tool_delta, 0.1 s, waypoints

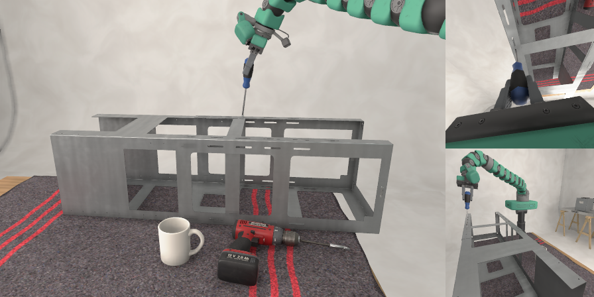R 82 89 1158, -36 92 16, -14 12 -98, 28. Camera 1257, 0 30 95, 100 0 0

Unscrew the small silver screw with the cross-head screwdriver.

R497499491504500514490
